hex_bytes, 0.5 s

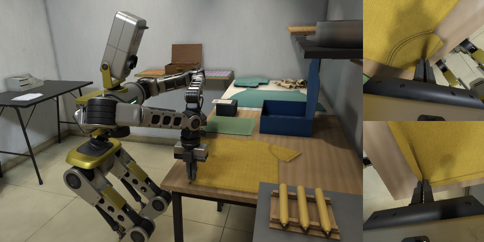R 16 524 869, 0 100 0, 95 0 -32, 4. L 37 523 1176, 0 100 0, -97 0 -24, 4. Base. Camera 1307, -1 34 94, 100 4 0

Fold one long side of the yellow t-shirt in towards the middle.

80861C807800800800FD26FE99D7FE800800800FC5800800800
